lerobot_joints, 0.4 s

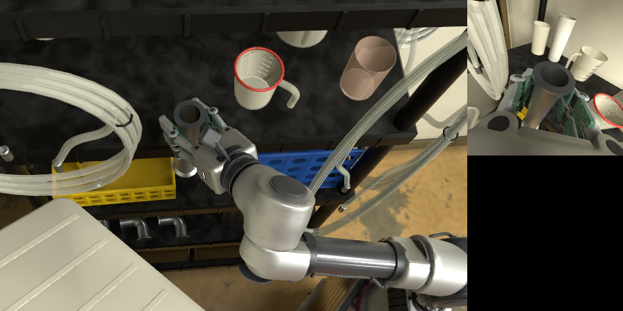R joints -38 6 68 -50 67 60, 834 92 607, 86 -23 -46, -28 -96 -5, 48. Camera 592 395 1458, 16 -34 -93, -78 -62 9
{"j1.pos": -38.1, "j2.pos": 6.5, "j3.pos": 67.8, "j4.pos": -50.5, "j5.pos": 66.9, "j6.pos": 59.6, "grip.pos": 43}

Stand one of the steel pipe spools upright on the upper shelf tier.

{"j1.pos": -27.1, "j2.pos": 10.4, "j3.pos": 58.0, "j4.pos": -43.3, "j5.pos": 63.0, "j6.pos": 46.0, "grip.pos": 34}
